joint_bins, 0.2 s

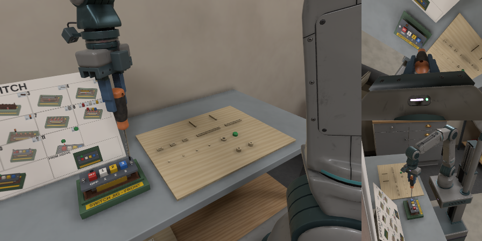R joints -40 8 -11 94 2 79 -13, 442 218 1093, -2 0 -100, 66 -75 -1, 31. Torso joints 431. Camera 14 280 1270, 77 -41 -49, -49 -87 -4

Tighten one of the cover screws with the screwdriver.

134 126 137 130 125 126 45 50 128
